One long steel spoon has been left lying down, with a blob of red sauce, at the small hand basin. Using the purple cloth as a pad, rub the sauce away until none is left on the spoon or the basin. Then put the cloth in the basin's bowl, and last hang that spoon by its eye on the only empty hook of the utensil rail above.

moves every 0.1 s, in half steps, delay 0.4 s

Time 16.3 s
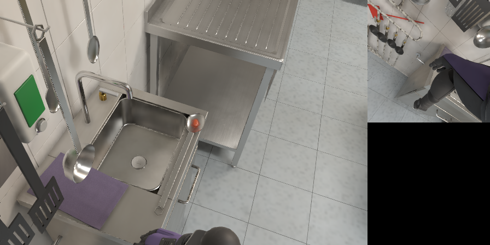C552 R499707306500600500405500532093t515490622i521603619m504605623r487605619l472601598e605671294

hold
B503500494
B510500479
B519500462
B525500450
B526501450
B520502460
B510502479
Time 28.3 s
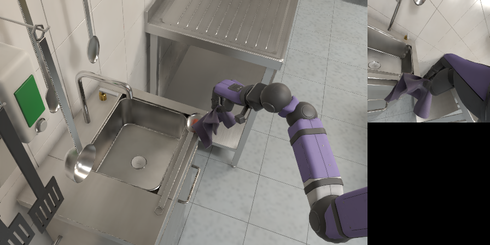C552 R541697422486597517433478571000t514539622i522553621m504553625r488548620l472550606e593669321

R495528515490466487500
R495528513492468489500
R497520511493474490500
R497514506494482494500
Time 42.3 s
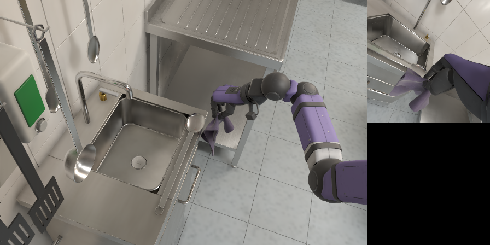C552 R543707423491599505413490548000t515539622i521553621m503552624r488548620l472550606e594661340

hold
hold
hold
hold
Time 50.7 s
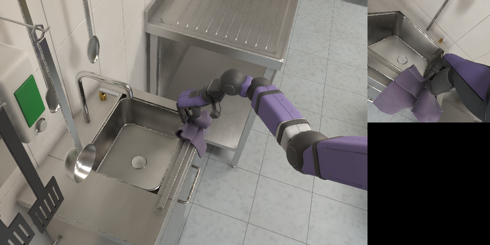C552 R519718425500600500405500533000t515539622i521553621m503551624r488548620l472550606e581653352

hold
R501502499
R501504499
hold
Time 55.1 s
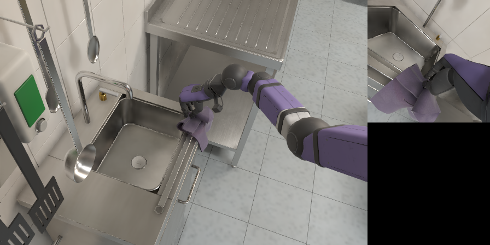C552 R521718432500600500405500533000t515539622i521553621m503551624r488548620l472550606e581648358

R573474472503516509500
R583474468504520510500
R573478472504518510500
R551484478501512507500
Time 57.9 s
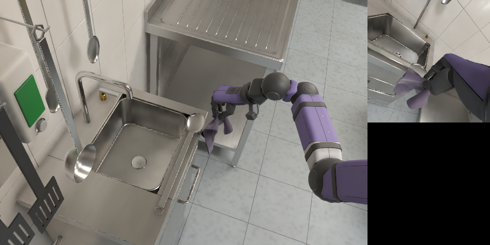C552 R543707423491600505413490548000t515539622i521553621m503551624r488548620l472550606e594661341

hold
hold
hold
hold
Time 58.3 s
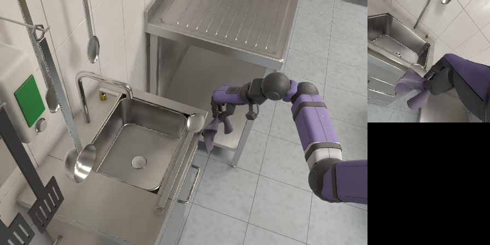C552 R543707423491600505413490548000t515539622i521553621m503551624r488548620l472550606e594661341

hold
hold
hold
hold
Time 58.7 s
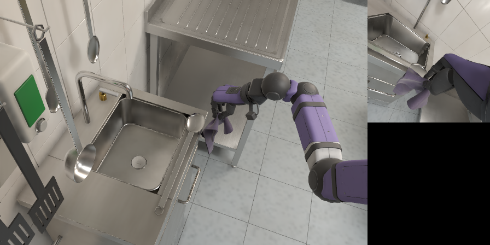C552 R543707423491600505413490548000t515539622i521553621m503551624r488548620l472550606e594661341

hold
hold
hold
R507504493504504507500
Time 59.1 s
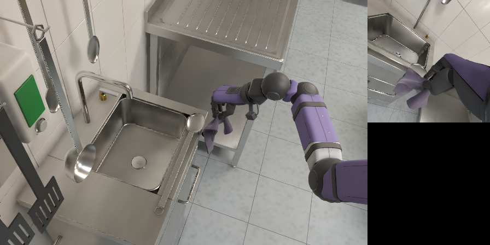C552 R543707423491600505413490548000t515539622i521553621m503551624r488548620l472550606e594661341

R514510483510510516500
R523518472515514522500
R525520471518518524500
R526528467518518527500
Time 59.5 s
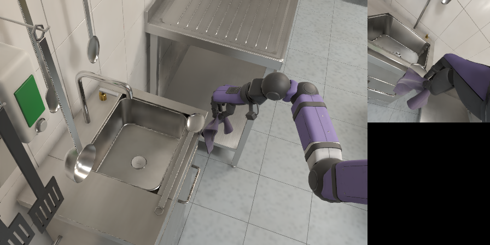C552 R543707423491599505413489548000t515539622i521553621m503551624r488548620l472550606e594661341

R525540465519516529500
R519564468521514527500
R512584469521510524500m503482490
R506576475515508519500
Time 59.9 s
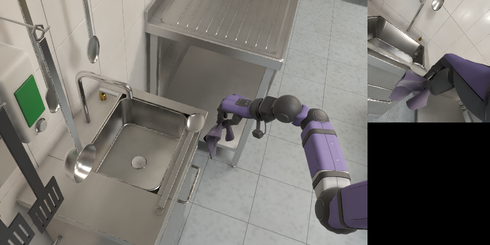C552 R547710418476596518422470555000t514539622i521553621m503552625r488548620l472550606e597667325

R505554485510506513500
R500530492506502506500
hold
hold
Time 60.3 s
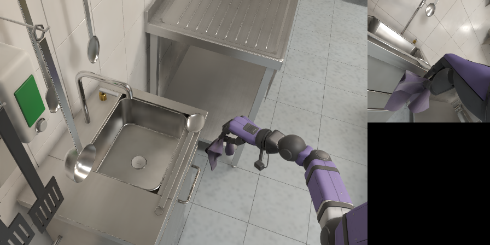C552 R550724411461586533434449555000t514540622i521554621m503553625r488548620l472549606e598671310

R500500500500500500500
R500500500
hold
hold
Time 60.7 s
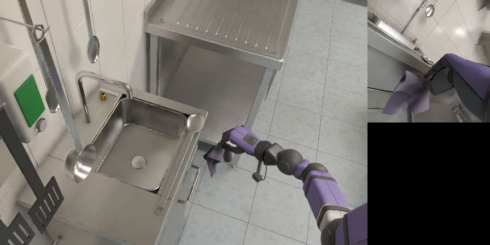C552 R550729410458583537437444554000t514540622i521554621m502552625r488548620l472550606e598671310

R500502500
R500510500e500510500
R500520500e500522500
R500532500e500534500
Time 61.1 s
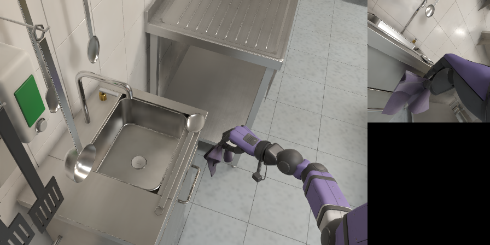C552 R550729410458583537437444554000t514540622i521554621m502552625r488548620l472550606e598671310

R500542500e500540503
R500552500e500542506
R500552500e500542506
R500544500e500542503
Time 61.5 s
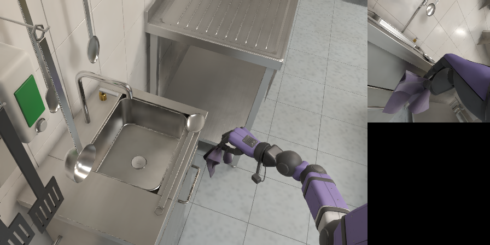C552 R550733410458583537437444554000t514540622i521554621m502552625r488548620l472549606e598673310

R500540500e500542500
R500540500e500542500
R500540500e500542500
R500540500e500542500
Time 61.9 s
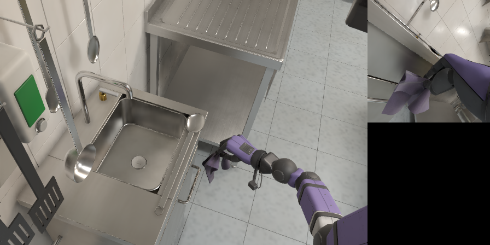C552 R550743410458583537437444554000t514540622i521554621m502552625r488548620l472550606e598681311

R500542500e500542500
R500542500e500542500
R500542500e500542500
R500540500e500542500
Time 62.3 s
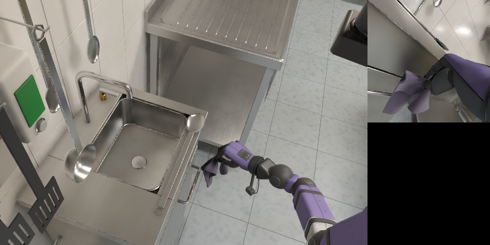C552 R550752410458583537437444554000t514540622i521554621m502552625r488548620l472550606e598690311

R500540500e500542500
R500540500e500542500
R500540500e500542500
R500540500e500542500
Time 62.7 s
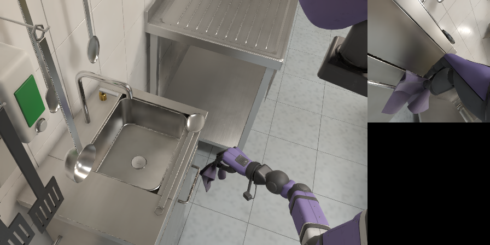C552 R550761410458583537437444554000t514540622i521554621m502552625r488548620l472550606e598699311

R500536500e499542496
R500526500e499540493
R500512500e500524494
hold
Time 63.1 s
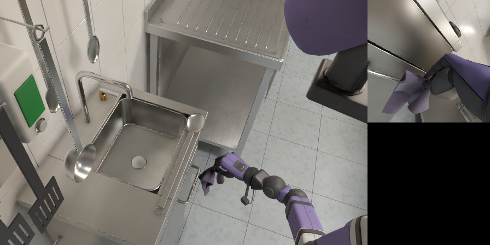C552 R550770410458583537437444554000t514540622i521554621m502552625r488548620l472550606e598708311

R500500500
hold
hold
hold
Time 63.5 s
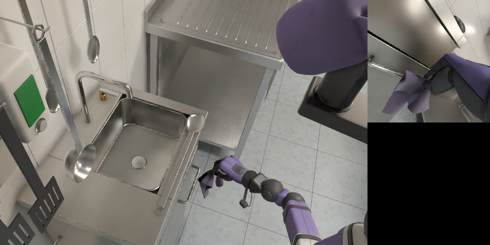C552 R550774410458583537437444554000t514540622i521554621m502552625r488548620l472550606e598716310

hold
hold
hold
hold
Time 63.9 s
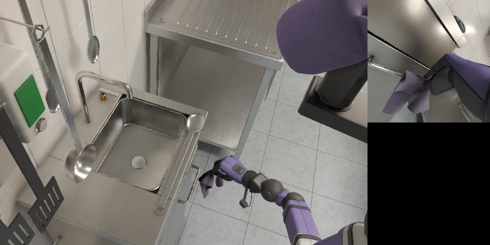C552 R550774410458583537437444554000t514540622i521554621m502552625r488548620l472550606e598716310

hold
hold
hold
hold
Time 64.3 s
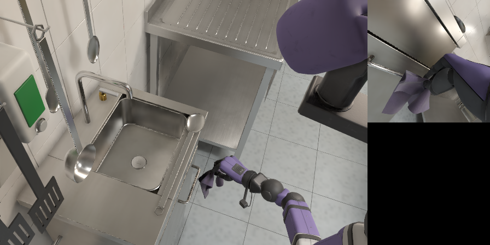C552 R550774410458583537437444554000t514540622i521554621m502552625r488548620l472549606e598716310

hold
hold
hold
hold
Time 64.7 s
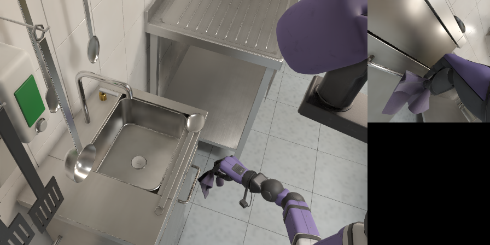C552 R550774410458583537437444554000t514540622i521554621m502552625r488548620l472550606e598716310

hold
hold
hold
hold
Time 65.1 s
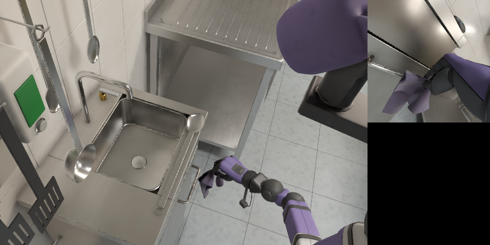C552 R550774410458583537437444554000t514540622i521554621m502552625r488548620l472550606e598716310

hold
hold
hold
hold
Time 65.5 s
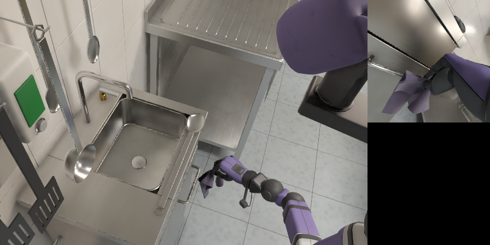C552 R550774410458583537437444554000t514540622i521554621m502552625r488548620l472550606e598716310

R497502503
R483504508
R466506516
R456508520
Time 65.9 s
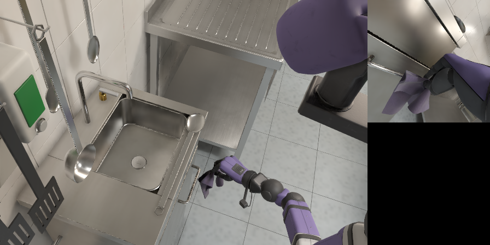C552 R550774410458583537437444554000t514540622i521554621m502552625r488548620l472550606e598716310

R454510522
R457512522
R463512519
R476514512
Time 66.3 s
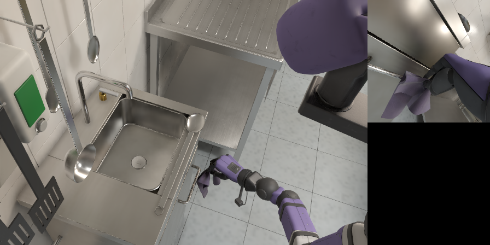C552 R545775412458583537437444554000t514540622i521554621m502552625r488548620l472550606e597716312

R490518504
R499514499
hold
hold
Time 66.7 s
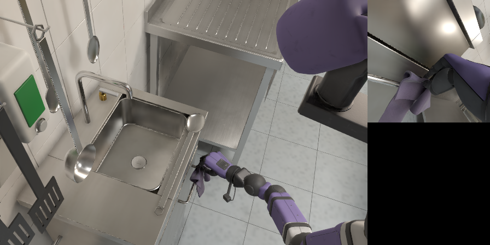C552 R537778417458583537437444554000t514540622i521554621m502552625r488548620l472550606e595714318

hold
hold
R500502500
hold
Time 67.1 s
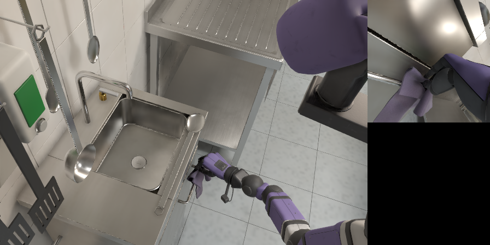C552 R536780417458583537438444554000t514540622i521554621m502552625r488548620l472550606e595714320

hold
R500502500
hold
R500502500
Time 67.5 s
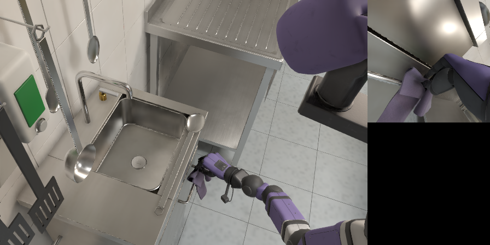C552 R536780417458583537438444554000t514540622i521554621m502552625r488548620l472549606e595714320

hold
R500502500
hold
R500502500
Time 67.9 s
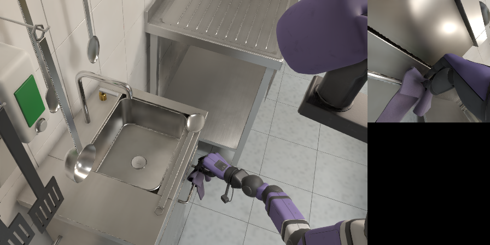C552 R536780417458583537438444554000t514540622i521554621m502552625r488548620l472550606e595714320

hold
R500502500
hold
R500502500
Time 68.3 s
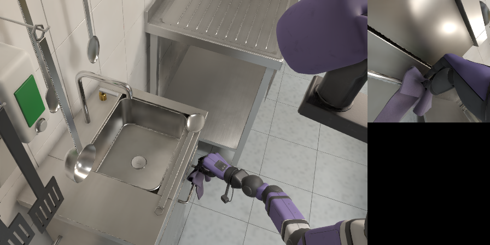C552 R536781417458583537438444554000t514540622i521554621m502552625r488548620l472550606e595714320

hold
hold
R500502500
R499502499
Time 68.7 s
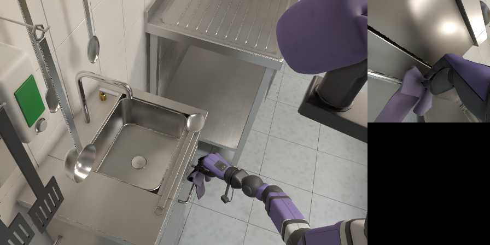C552 R536781417458583537438444554000t514540622i521554621m502552625r488548620l472550606e595714320

R497502497
R497502494
R499502493
R499504493
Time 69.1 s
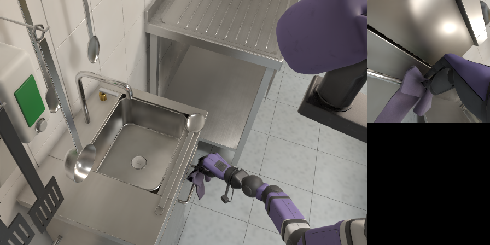C552 R536781417458583537438444554000t514540622i521554621m502552625r488548620l472550606e595714321

R499502499
R500502503
R501502504
R501502507
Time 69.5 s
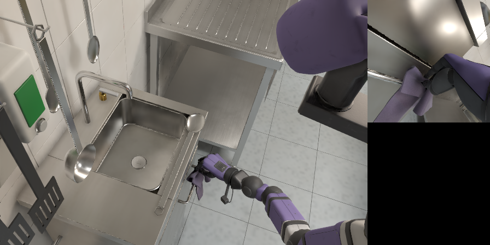C552 R536781416458583537438444554000t514540622i521554621m502552625r488548620l472549606e595714320

R501502507
R501502507
R501502504
hold
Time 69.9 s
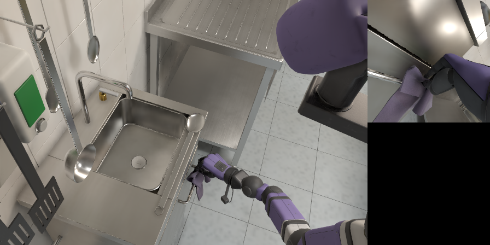C552 R536781417458583537438444554000t514540622i521554621m502552625r488548620l472550606e595714320

hold
hold
hold
hold
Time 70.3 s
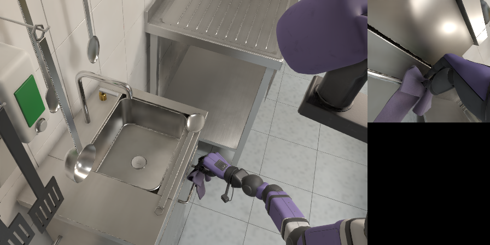C552 R537781418458583537438444554000t514540622i521554621m502552625r488548620l472550606e595714322

hold
hold
hold
hold
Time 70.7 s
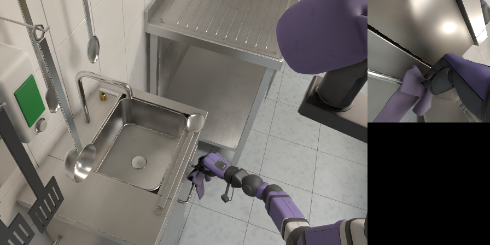C552 R537781418458583537438444554000t514540622i521554621m502552625r488548620l472550606e595714322

R507484496
R514470492501500501500
R523462486504500504500
R530458488507500507500
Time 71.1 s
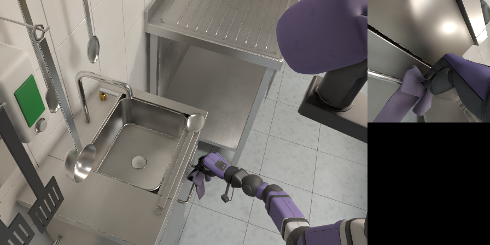C552 R537781418458583537438444554000t514540622i521554621m502552625r488548620l472549606e595714322

R544448485512500516500
R554438484518500522500
R550428488522500526500
R535422494523500527500i497472485
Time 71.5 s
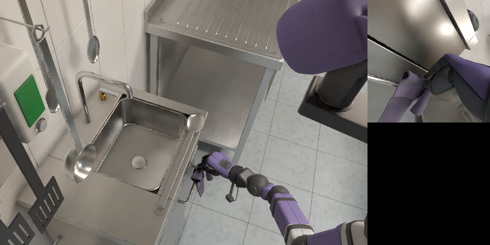C552 R540775416456581538438442553000t514540622i521554621m502552625r488548620l472550606e596715316

R518418502523500527500
R507416507523500527500t508542471
R503414511523500527500
R503414511523500527500
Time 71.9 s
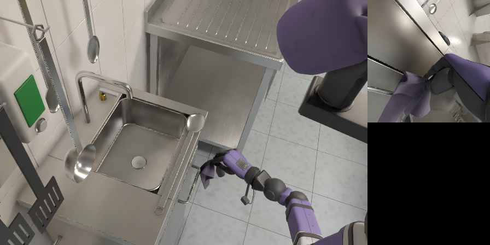C552 R550760413445568548449427544000t514541622i521554621m502553625r488548620l472550606e598716311

R501416510522500526500
R497422511521500524500
R485444520515500519500
R474466525508500511500
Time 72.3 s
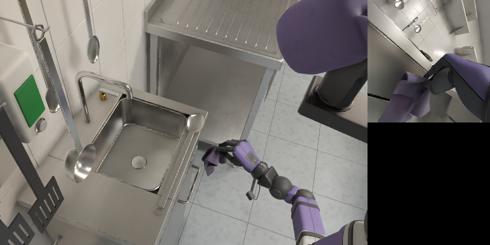C552 R551742415434547558464412531000t515541622i522555621m502553625r488548620l472550606e599716311

R467484526
R470494521501500501500
R481498512
hold
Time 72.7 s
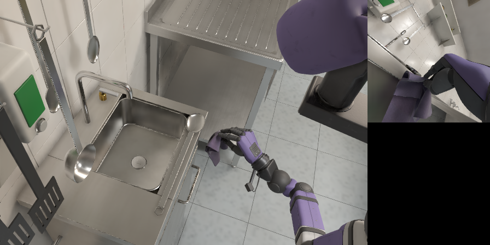C552 R549727418428529563478404519000t515542621i522555621m502553625r488548620l472550606e599715313

hold
hold
hold
hold
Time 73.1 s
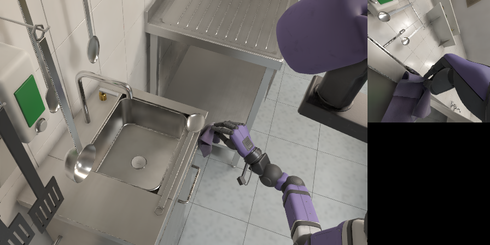C552 R544725422427528563479404518000t515542621i522555621m502553625r488548620l472550606e598715317

hold
hold
hold
hold
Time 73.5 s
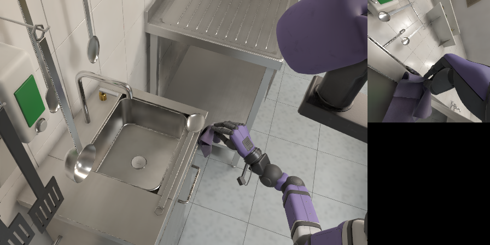C552 R544725422428528563479404518000t515542621i522555621m502553625r488548620l472550606e598715317

hold
hold
hold
hold
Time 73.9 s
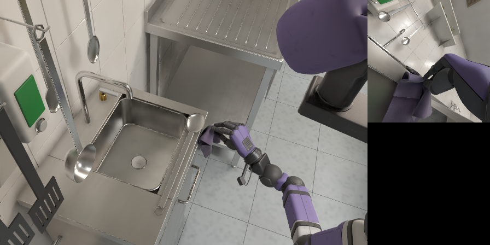C552 R544725422428528563479404518000t515542621i522555621m502553625r488548620l472550606e598715317

hold
hold
hold
hold
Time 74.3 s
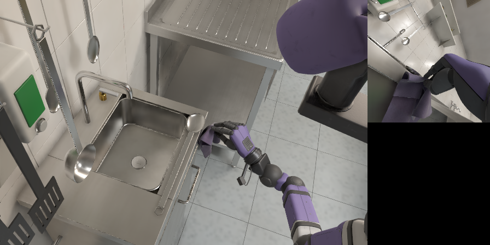C552 R544725422428528563479404518000t515542621i522555621m502553625r488548620l472550606e598715317

hold
hold
hold
R491502503
